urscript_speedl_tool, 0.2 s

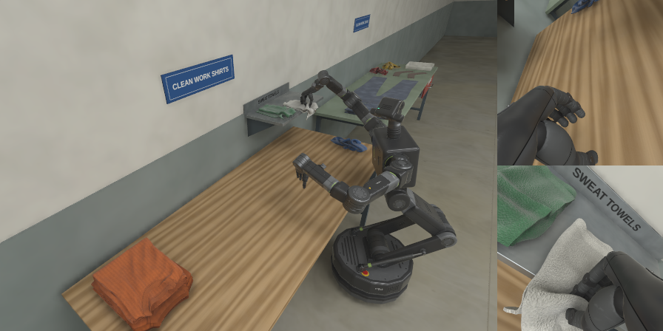R 364 684 1849, 2 100 -1, -79 2 62, 6, tips 15 26 125, 21 46 124, 4 47 125, -12 98 122, -28 91 109. L 263 913 1261, 0 100 0, -26 0 -97, 50, tips 15 -14 125, 21 -79 126, 4 -80 126, -12 -80 122, -27 -82 110. Base. Camera 1045, -3 53 85, 100 5 0

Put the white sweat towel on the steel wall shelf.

speedl(in_tool([0.002, 0.041, -0.005, 0.00, 0.00, 0.00]), a=5) # right
rq_move(255) # right
set_thumb([0.000, 0.000, 0.000]) # right
set_index([0.000, 0.000, 0.000]) # right
set_middle([0.000, 0.000, 0.000]) # right
set_ring([0.000, 0.000, 0.000]) # right
set_little([0.000, 0.000, 0.000]) # right
speedl(in_tool([0.001, 0.002, 0.000, 0.00, 0.00, 0.00]), a=5) # left
rq_move(122) # left
set_thumb([0.000, 0.000, 0.000]) # left
set_index([0.000, 0.000, 0.000]) # left
set_middle([0.000, 0.000, 0.000]) # left
set_ring([0.000, 0.000, 0.000]) # left
set_little([0.000, 0.000, 0.000]) # left
set_base([0.000, 0.000, 0.00])
